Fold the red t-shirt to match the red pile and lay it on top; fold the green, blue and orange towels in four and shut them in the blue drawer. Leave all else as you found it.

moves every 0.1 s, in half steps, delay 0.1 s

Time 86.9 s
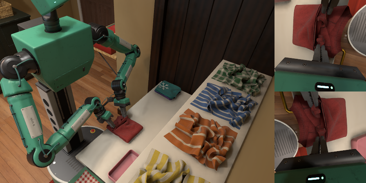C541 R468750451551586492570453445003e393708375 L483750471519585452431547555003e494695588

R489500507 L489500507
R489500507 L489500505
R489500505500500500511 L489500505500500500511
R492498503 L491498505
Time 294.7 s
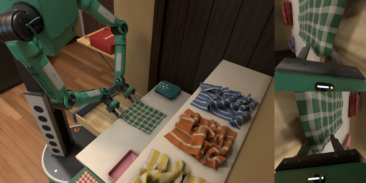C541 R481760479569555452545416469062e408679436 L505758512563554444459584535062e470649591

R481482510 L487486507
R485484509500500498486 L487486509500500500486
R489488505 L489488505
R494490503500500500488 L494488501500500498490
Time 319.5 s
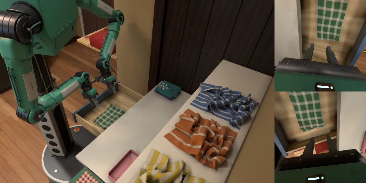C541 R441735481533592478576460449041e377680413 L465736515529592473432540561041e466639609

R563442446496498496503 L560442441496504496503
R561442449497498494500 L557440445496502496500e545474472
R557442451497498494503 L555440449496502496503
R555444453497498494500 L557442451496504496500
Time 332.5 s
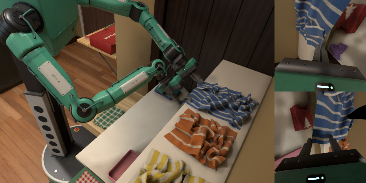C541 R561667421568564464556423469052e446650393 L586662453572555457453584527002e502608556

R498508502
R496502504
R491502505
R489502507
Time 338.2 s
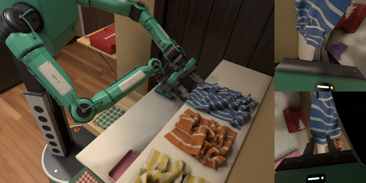C541 R560662423575552459546415475037e445651393 L586662453572555457453584527002e502608556

R489488505498500496500
R491492505498500496490
R494498503
R494504503500500500493
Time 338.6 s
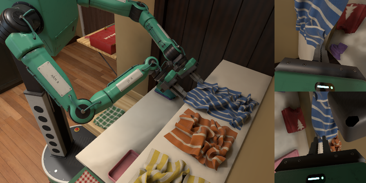C541 R558660424576550459544413476014e444652392 L586662453572555457453584527002e502608556

R496506504500500500493
R496504502500500500495
hold
hold
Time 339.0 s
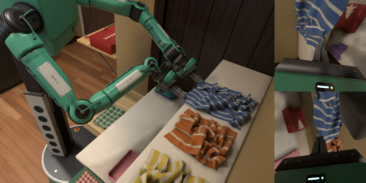C541 R558661425576550459544413476002e443652392 L586662453572555457453584527002e502608556

hold
R495488508 L493494507504500504500
R493478513500498500500 L487480513505500507500
R488474517500498502500 L485468515505502507500
R484472517 L480466516503502506500
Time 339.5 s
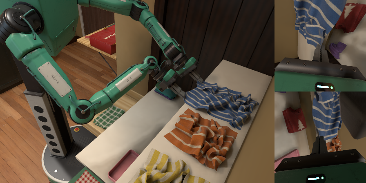C541 R557659426576550459544414476002e444652392 L585660455570558458450582529002e503604559

R482472516502498500500 L478468518501502506500
R482472516 L476470518501502506500
R480474516500498502500 L476470518504502504500e504470516
R476474518 L474470518504502504500
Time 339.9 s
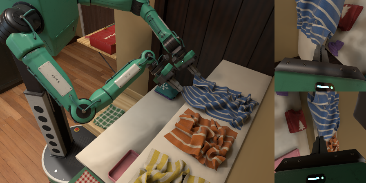C541 R554653430576551461545414476002e445651393 L580653459567562459447579532002e504598565

R472472519 L470472521503504506500
R470472521500498500500 L464470523503504506500
R468472523 L462470525504504504500
R466472525500498502500 L460472524504506504500
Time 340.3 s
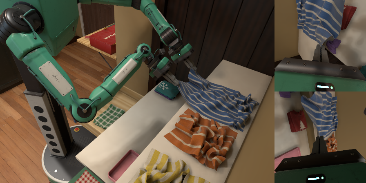C541 R548647434577552462546414477002e445651394 L574647463564565459445576535002e504592572

R464472525 L459474526503504506500
R464474525500498500500 L459474526503504506500
R464478525500498500500 L458478524505504507500
R466480525502496502500 L456480524505504507500
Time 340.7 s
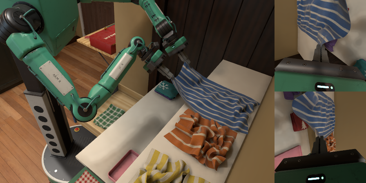C541 R541641440577552463547415478002e445652395 L565642469560569458443573539002e502588580

R466484523 L458484524503502506500e494476526
R466488521500496500500 L458488522503500506500e494480522
R464490521500496500500 L458488522505500507500
R464490517500496502500 L460490518505500507500
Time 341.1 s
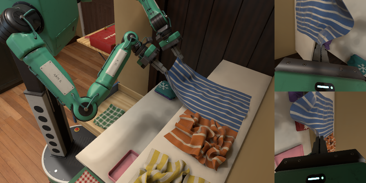C541 R533638445578553466548415479002e445653397 L556638475556572460441569541002e500584586

R477492512 L475494512
hold
hold
hold
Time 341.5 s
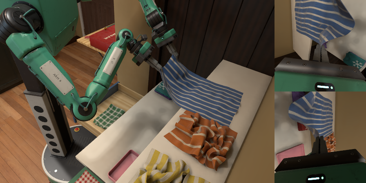C541 R530637448578553467549415479002e445653397 L552638477555574461439567543002e500583588

L496498500
hold
R494496499
R494496499
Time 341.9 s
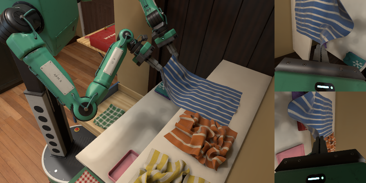C541 R530637447578553467549415479002e445653397 L552638477555574461439567543002e500583588

hold
hold
hold
R483500508 L481500506502500504500
R470500517500498500500 L467500513503498506500
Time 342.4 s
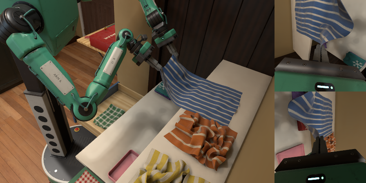C541 R528637448578553467549415479002e444654397 L551638478554575462438566543002e500583589

R466498519 L462498517505500507500
R468498517 L462498517505500507500
R470500517e500504504 L463498513505500507500
R470502515 L465500513505500507500
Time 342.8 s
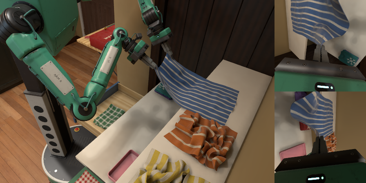C541 R522637452578553467549415480002e443655399 L544638481550579465435562545002e499581591

R471500513500498498500 L465502513505500507500
R468500515 L463500513505498509500
R469500513500498500500 L463498511505498509500
R469500513 L463500511505500507500e500492504
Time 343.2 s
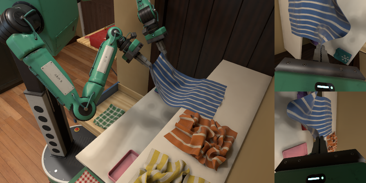C541 R515638456579553469549415480002e442657400 L535638485546583469431556547002e498580593

R469502511500498500500e496506504 L463502511505500507500e498490504
R467504511500496500500 L463504511505498507500
R465506511500494502500 L461506508505496509500
R465504513500492502500 L461504508505496509500
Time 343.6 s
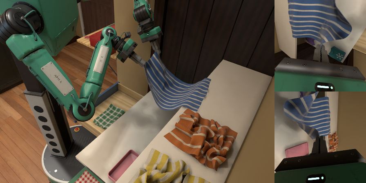C541 R509639459580553471550415482002e440659400 L528639487542586472428551547002e497579594

R465508511500492502500 L459508506505494509500
R463510509500490502500 L459510506505492509500
R465510507502488502500 L461510506505492509500
R470508503502488502500 L461508504505492509500
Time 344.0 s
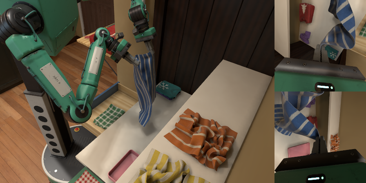C541 R501641461581554477552416485002e436661398 L520641489538590477423545545002e498579593

R474510498500488502500 L461508504505490509500
R478508496500486502500 L462508502503488508500
R485506491500486504500 L464506503503488506500
R489506487502484504500 L464504503505486507500e507496485
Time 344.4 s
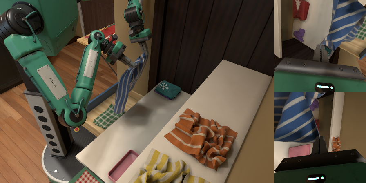C541 R497643460582556486555417491002e432661393 L512643490535592483417539540002e499580591

R492504481501482506500 L464504503503482508500e508498483
R494504477501482506500e479482448 L466504499503478508500e508500479
R496504474499480508500e483482444 L466504499503474508500
R501504472499476510500 L466504501503472508500
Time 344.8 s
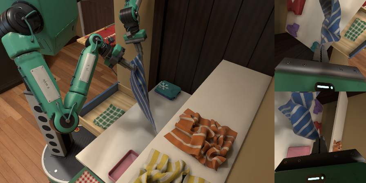C541 R496644456580560497560420498002e426658381 L505645490531595491409532526002e500580587

R503500472499476510500 L466502499501470508500
R502502474499476510500 L466504499501470508500
R504502474499474510500 L466502499501468506500
R506502476499474512500 L468502499501466506500
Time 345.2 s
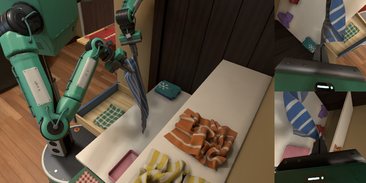C541 R498645449573567513566426513002e422650368 L497646490527596500404527501002e502581581

R508502479497476512500 L468502495499468508500
R512502481497476510500 L468502495499468508500
R515502487497476510500 L468502495499468506500
R515500489497476510500 L469502493499470506500
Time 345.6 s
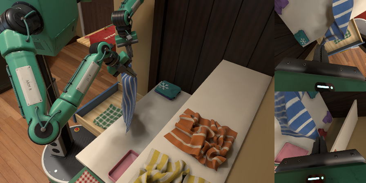C541 R501646445565573523568431525002e420642360 L492646489521598505404522480002e504584576

R517500492495476508500 L469502491497470506500
R519500494495474508500 L469502491497470506500
R521500494495474510500 L469500489497470506500e504506478
R522498496495476510500 L469500487497468506500
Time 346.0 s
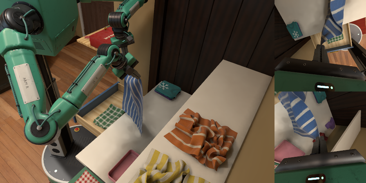C541 R505646443554578532567437540002e423636356 L485647486516599507411517458002e504586571

R524500498493476509500 L469500487498468504500
R526500500493474507500 L469502487498468504500
R530500501493474507500 L467502487496468504500
R532500503491474507500 L467500485496466504500
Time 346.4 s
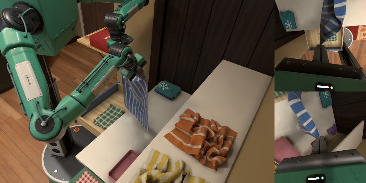C541 R512647442542582538561443555002e429632357 L479647483510599509423514437002e505589565

R532498505491474507500 L467500483496466504500
R532498505491476507500 L471500483496468504500
R518498504494484503500 L483500490498482502500
R504498504
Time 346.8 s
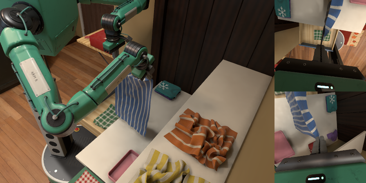C541 R518647443531586539554450568002e437628360 L474648479506599508438510422002e505592561

R498498502500500500500 L496498502
hold
hold
hold
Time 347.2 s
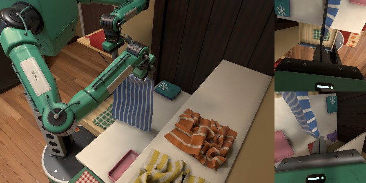C541 R518647443531586540554450568002e437628360 L473648479506599508438510422002e505592561

R500500504 L500498504500498500500
R500500504
L498498504
hold
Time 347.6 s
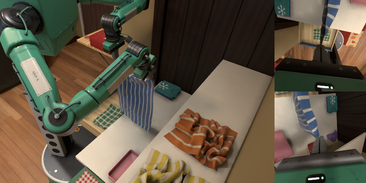C541 R519648443531586540554450568002e437629361 L473648479506599508439510422002e505592561

R498498502
hold
hold
hold
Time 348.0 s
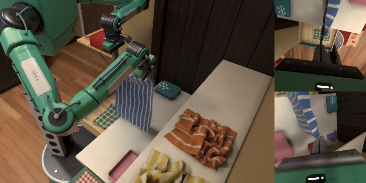C541 R519648443531586540554450568002e438629361 L473648479506599508439510422002e505592561

hold
hold
hold
hold
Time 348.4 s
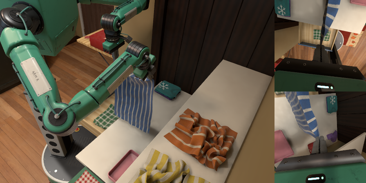C541 R519648443531586540554450568002e438629361 L473648479506599508439510422002e505592561

hold
hold
hold
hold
